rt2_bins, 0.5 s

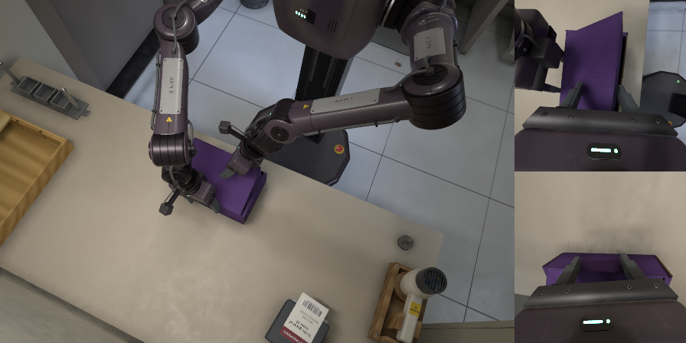R 616 -53 62, -2 22 -97, 10 -97 -22, 74. L 498 -36 124, 18 -41 -89, -98 -11 -15, 64. Base. Camera 834 221 1048, -35 -18 -92, -51 86 3

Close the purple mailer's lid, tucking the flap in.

0 128 128 128 128 128 128 82 121 127 113 127 141 127 70 128 128 128
